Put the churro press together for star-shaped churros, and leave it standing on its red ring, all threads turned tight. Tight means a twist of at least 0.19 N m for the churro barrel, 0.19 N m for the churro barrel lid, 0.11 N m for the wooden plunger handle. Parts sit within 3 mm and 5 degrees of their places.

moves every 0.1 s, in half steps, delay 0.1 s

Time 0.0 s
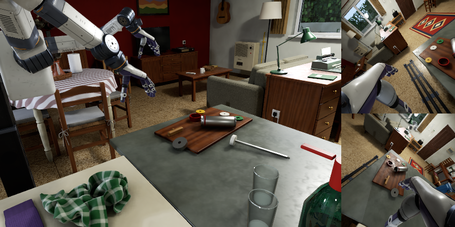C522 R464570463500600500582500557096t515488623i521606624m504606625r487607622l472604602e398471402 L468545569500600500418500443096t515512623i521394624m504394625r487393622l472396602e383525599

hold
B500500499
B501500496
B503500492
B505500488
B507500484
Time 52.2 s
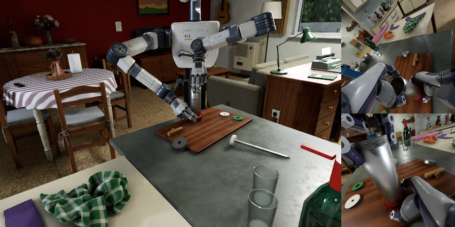C522 R527623535574567506509500400057t514511624i524583625m506583625r490543556l478541551e426541565 L529586535500600501529499596046t516484624i524424625m506424625r490460560l479460555e615510540

L503500500500596503500i498513498r500499497l500500498
L500502500501594502500e556478527
Rt504543488m500478495 L502502499501582502500
L502500499501566502500r499499499l500499499
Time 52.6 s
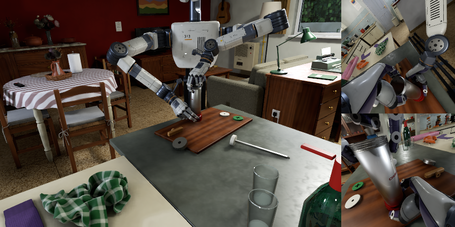C522 R527623535574567506509500400057t514511624i524583625m506583625r490543556l478541551e426541565 L529586536501600501583499555046t515484624i524424625m506423625r491459557l479460552e627506545

L502500499501556502500
L500500497500554500500
L499500496500556500500r500499499l500499499e508536494
L499500498501556502500e520580489
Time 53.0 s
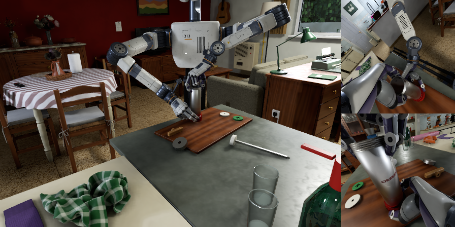C522 R527624535574567506509500400057t515511624i524583625m507583626r490543556l478541551e426541565 L529586536501600500599499516046t515484624i524424625m505423625r490459557l478459552e628506546

L502500499501558502500e518602488
L502502499500568500500
L500502497500582500500
L497502500502594499500
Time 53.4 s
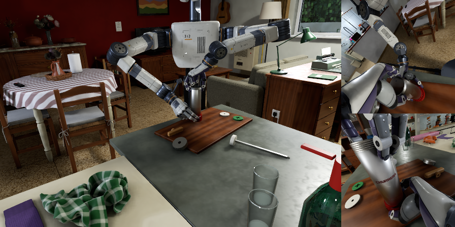C522 R527624535574567506509500400057t515511624i524583625m507583626r490543556l478541551e426541565 L529586535501600500595499470046t515484624i524424625m505423625r490458556l478458551e628523543

L497502500502600499500
L499502498500600500500e417520472
L500502500500600500500
L500502500499600498500
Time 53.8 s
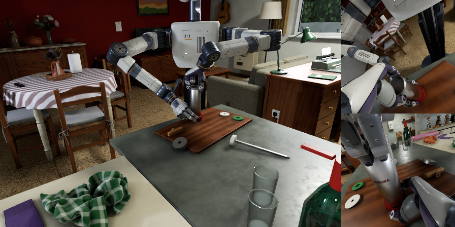C522 R527624535574567506509500400057t515511624i524583625m507583626r490543556l478541551e426541565 L529586535500600500552500415046t515484624i524424625m505423625r490458556l478458551e612530537

L499502498499600498500e406488484
L499500498500578497500t499474494r500499500
L499500498500540497500
L500500500
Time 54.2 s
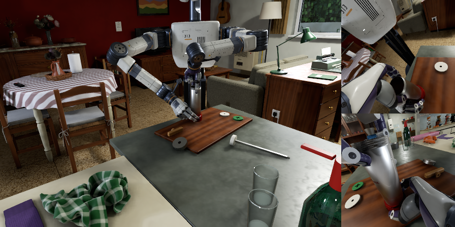C522 R527624535574567506509500400057t515511624i524583625m507583626r490543556l478541551e426541565 L529586535500600501494501400046t514484624i524424625m505423625r490458556l478458551e598528535

hold
hold
L500500500497500500500t500487498i499507499m501507498
Lt501500500i500501500m500501500
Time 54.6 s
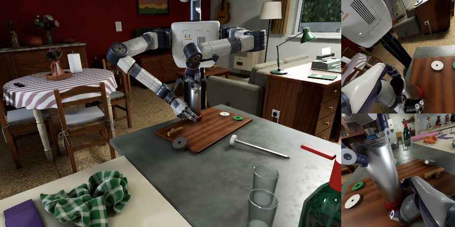C522 R527624535574567506509500400057t515511624i524583625m507583626r490543556l478541551e426541565 L529586535501600500492500400046t514484624i524424625m505423625r490457556l478458551e598528535

Lt500502500i500498500m500498500
L500500500500494500500t500504500i500496500m500496500
L500502500500460500500t500505500i500493500m500493500r500501502l500501501e535498502
L500502500498422501500i500493500r500500504l501503503
